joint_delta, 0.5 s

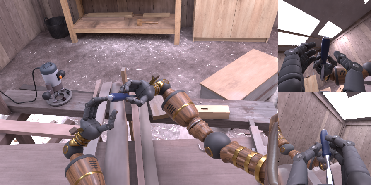R joints 58 4 47 120 -97 -6, 685 -73 1136, -19 89 42, 92 1 39, 19, tips 0 -16 144, 23 10 145, 0 21 147, -23 15 147. L joints 56 -6 39 132 -93 -19, 683 11 1133, -18 -68 71, -93 -12 -35, 50, tips 0 35 145, 23 -32 146, 0 -32 146, -23 -32 146. Torso joints 630. Camera 99 237 1711, 64 -40 -65, -58 -81 -8

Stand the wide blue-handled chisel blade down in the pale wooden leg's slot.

R503497494498499498485t500511496i500500500m500486495r500496499 L497477539485537514498t500499500i500501500m500501500r500501500
